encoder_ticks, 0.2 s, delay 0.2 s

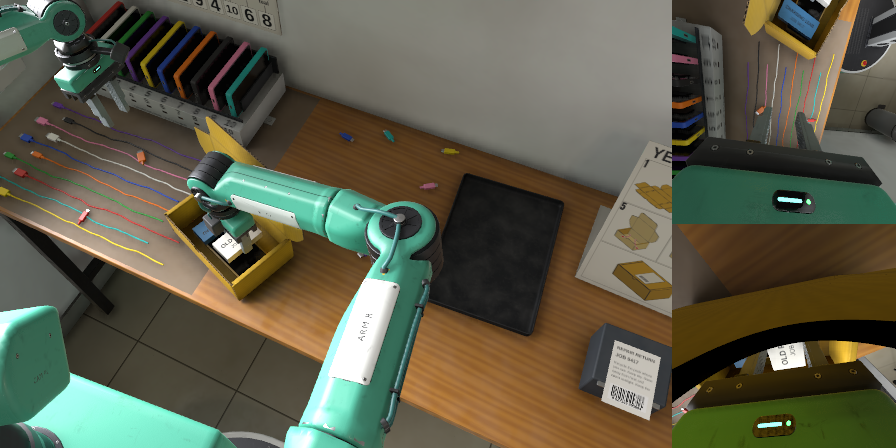R joints 85 3 -103 84 -94 77 -71, 546 101 53, 0 0 -100, -46 -89 0, 50. L joints 113 52 -116 85 114 -83 -70, 635 363 241, -8 -15 -99, -99 15 6, 35. Torso joints 653. Base. Camera 94 -314 1044, 47 20 -86, 34 -94 -4
3010,2085,880,3000,974,2920,1238,50,3333,2636,723,3011,3350,1099,1247,35,653,0,0,2048

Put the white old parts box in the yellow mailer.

2988,2079,866,2982,959,2902,1231,62,3333,2636,723,3011,3350,1099,1247,35,653,0,0,2048
